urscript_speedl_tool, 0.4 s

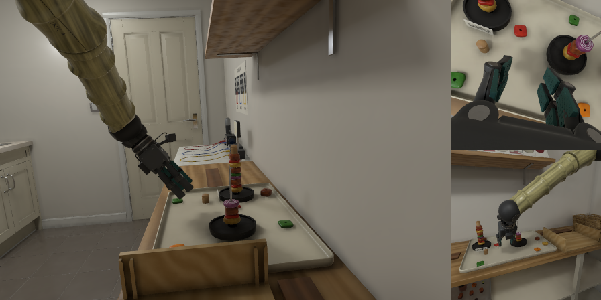R -137 240 799, 60 79 9, 16 0 -99, 55. Camera 343, -1 17 98, 100 5 0

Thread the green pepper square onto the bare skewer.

speedl(in_tool([-0.056, -0.214, 0.023, 0.09, 0.01, -0.11]), a=5)
rq_move(130)
